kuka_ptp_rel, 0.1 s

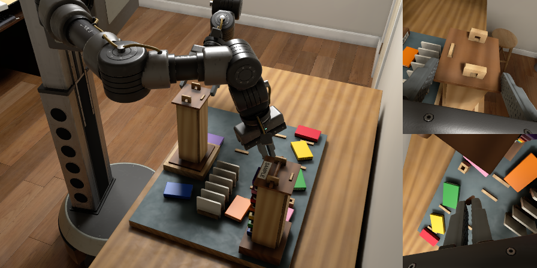R joints 88 48 -86 72 -74 -4 -11, 655 -422 1028, 30 10 -95, -78 -55 -30, 7. L joints 87 -1 -101 89 -18 8 -98, 439 -252 1089, -17 -87 -47, -98 19 0, 81. Torso joints 813. Base. Camera 653 -1228 1756, -16 75 -64, 98 21 0

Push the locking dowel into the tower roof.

R: PTP_REL {A1 -0.08, A2 4.44, A3 0.32, A4 3.48, A5 1.43, A6 5.06, A7 3.11}
R: GRIP(0.0)
L: PTP_REL {A1 0.08, A2 -0.13, A3 0.04, A4 -0.07, A5 -0.07, A6 -0.02, A7 0.11}
L: GRIP(71.1)
